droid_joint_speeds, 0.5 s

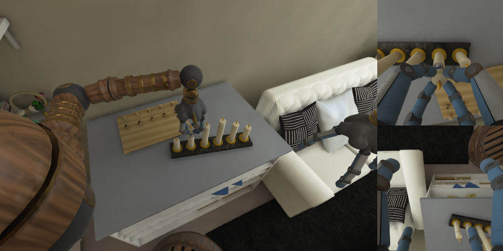R joints 68 98 -93 120 95 -83 -38, 584 -340 278, 1 -1 -100, 0 100 -1, 195, tips 0 -110 179, 109 0 179, 0 109 179, -109 0 179. L joints 54 73 -90 120 75 -98 52, 579 210 178, 0 0 -100, -98 22 0, 26, tips 0 22 178, 23 0 178, 0 -24 178, -22 0 179. Torso joints 386. Base. Head 22 50. Camera 108 27 806, 59 24 -77, 37 -93 0

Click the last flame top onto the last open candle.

[0.00, 0.00, 0.00, 0.00, 0.00, 0.00, 0.00, 0.00, 0.000, 0.000, 0.000, 0.000, 0.000, 0.000, 0.000, 0.000, 0.000, 0.000, 0.000, 0.000, -0.01, 0.00, -0.01, 0.01, -0.01, 0.01, 0.02, 0.94, 0.000, 0.004, 0.002, 0.006, 0.000, 0.004, 0.000, -0.006, 0.004, -0.006, 0.000, 0.004, -0.001, 0.000, 0.000, 0.000, 0.00, 0.00]
